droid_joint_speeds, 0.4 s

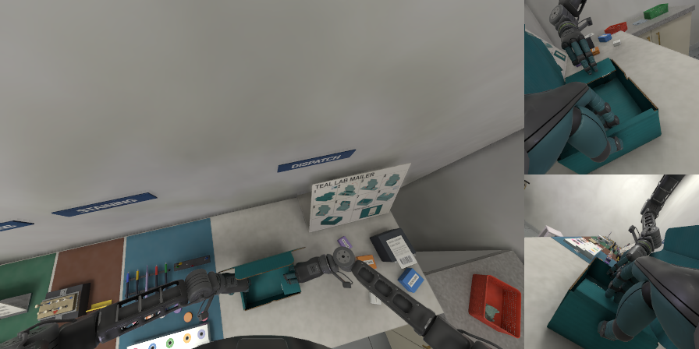R joints -20 47 -37 103 102 -55 -111, 142 -127 72, -12 43 -90, -23 86 45, 36, tips 15 22 124, 24 73 125, 6 73 125, -10 41 63. L joints -9 52 -65 116 -136 29 153, 97 80 56, -21 -10 -97, -22 97 -5, 3, tips 16 -33 123, 24 -52 125, 7 -51 124, -10 -43 55. Torso joints 615. Base. Head 0 66. Camera 220 0 906, 41 0 -91, 0 -100 0

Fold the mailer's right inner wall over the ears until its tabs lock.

[0.09, 0.08, -0.26, 0.34, -1.07, 0.30, 0.96, 0.61, -0.001, -0.002, 0.000, 0.000, -0.011, 0.002, 0.000, 0.003, 0.001, 0.000, 0.000, 0.002, 0.00, 0.00, 0.00, 0.00, 0.00, 0.00, 0.00, 1.00, -0.003, 0.000, 0.000, 0.001, -0.004, 0.004, 0.000, 0.000, 0.000, 0.000, 0.000, 0.000, 0.000, 0.000, 0.000, 0.000, 0.00, 0.00]
